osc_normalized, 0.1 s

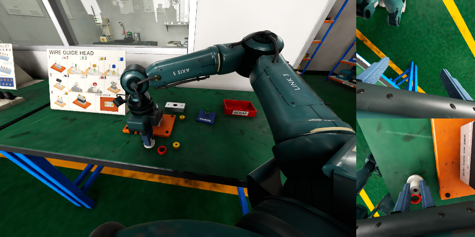R 407 -85 38, -1 0 -100, 80 -60 0, 20. L 264 388 240, 0 0 -100, 0 100 0, 110. Base. Head -28 37. Camera 106 -41 345, 70 -37 -60, -47 -88 0

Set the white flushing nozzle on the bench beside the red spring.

[-0.001, 0.000, -0.028, 0.000, 0.000, 0.000, 1.00, 0.000, 0.000, 0.000, 0.000, 0.000, 0.000, -1.00, 0.000, 0.000, 0.000, 0.000, 0.000]
